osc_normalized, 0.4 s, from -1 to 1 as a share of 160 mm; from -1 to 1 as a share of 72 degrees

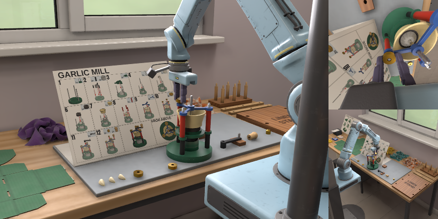R 551 44 948, 0 0 -100, -100 -1 0, 25. Base. Camera -412 693 1252, 81 -50 -29, -52 -85 1

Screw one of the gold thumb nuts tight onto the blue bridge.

[-0.020, -0.052, -0.001, -0.002, 0.003, -0.539, 0.02, 0.000, 0.000, 0.000]
